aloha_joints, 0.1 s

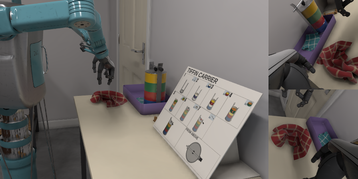R joints 108 13 -114 103 74 -50 55, 438 25 932, -16 -14 -98, 71 67 -21, 28, tips 15 17 124, 15 77 125, 6 44 74. L joints 114 70 -124 130 59 -56 56, 412 271 933, -16 5 -99, -96 24 17, 28, tips 15 -17 124, 15 -77 125, 6 -43 74. Torso joints 309. Base. Camera 435 -1185 1232, 12 96 -27, 99 -12 2
[1.994, 1.221, -2.161, 2.275, 1.033, -0.971, 0.982, 0.29, 0.015, -0.017, 0.124, 0.015, -0.077, 0.125, 0.006, -0.043, 0.074, 1.886, 0.227, -1.995, 1.803, 1.293, -0.875, 0.967, 0.30, 0.015, 0.017, 0.124, 0.015, 0.077, 0.125, 0.006, 0.044, 0.074, 0.309, 0.000, 0.000, 0.000]

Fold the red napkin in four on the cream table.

[2.014, 1.260, -2.173, 2.304, 1.075, -0.997, 0.926, 0.29, 0.015, -0.018, 0.124, 0.015, -0.076, 0.125, 0.006, -0.043, 0.074, 1.880, 0.175, -1.988, 1.767, 1.296, -0.886, 0.998, 0.30, 0.015, 0.017, 0.124, 0.015, 0.077, 0.125, 0.007, 0.044, 0.074, 0.309, 0.000, 0.000, 0.000]
